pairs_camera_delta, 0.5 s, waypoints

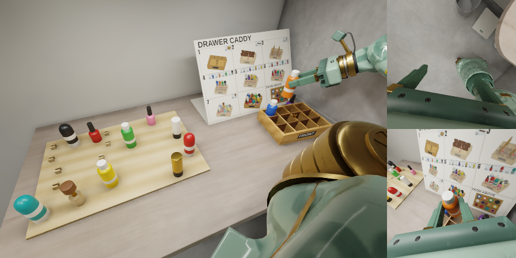R 334 -159 601, -70 14 70, 53 -57 63, 34. L -398 330 64, -1 75 67, 75 -43 50, 110. Base. Head -52 42. Camera 1285, 0 -74 -67

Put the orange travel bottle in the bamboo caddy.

R: position x=+0 y=+36 z=+32 rotation rx=+0.1 ry=+0.0 rz=+0.0 grip=-10 | L: position x=+0 y=+0 z=+0 | base forward=+0 left=+0 turn_left=+0.0
